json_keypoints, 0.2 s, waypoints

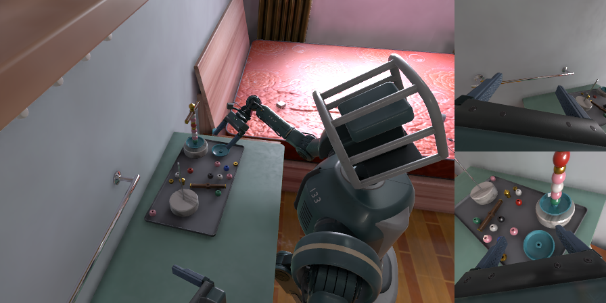R 538 -395 868, 48 60 -64, 78 -63 -1, 100. L 367 394 1157, 98 -16 -14, -19 -97 -16, 110. Base. Camera 151 594 1769, 26 -69 -68, -94 -34 0
{"right": {"points": [480.6, -467.6, 944.3, 491.9, -357.7, 868.3, 585.1, -433.3, 867.5]}, "left": {"points": [249.8, 413.2, 1174.0, 355.0, 330.5, 1147.2, 379.1, 456.6, 1167.6]}, "base": [0.0, 0.0, 0.000]}

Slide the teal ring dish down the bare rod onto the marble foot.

{"right": {"points": [482.1, -469.6, 942.8, 494.0, -360.4, 865.7, 586.9, -436.3, 865.8]}, "left": {"points": [249.8, 413.3, 1174.0, 355.0, 330.6, 1147.2, 379.0, 456.7, 1167.5]}, "base": [-0.2, -0.3, 0.000]}
